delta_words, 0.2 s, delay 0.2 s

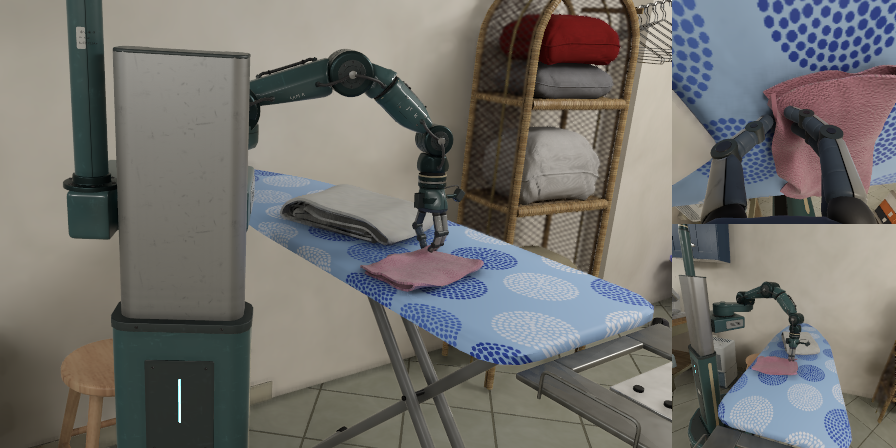R 229 454 1401, 5 100 -7, 58 -8 -81, 14, tips 0 -19 123, 10 7 124, -10 13 123. Camera 1385, 2 29 96, 100 -6 0

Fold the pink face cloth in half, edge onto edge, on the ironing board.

R right 4 up 17 near 6 tipaway 0 close 10t500507497i500492498m500495498
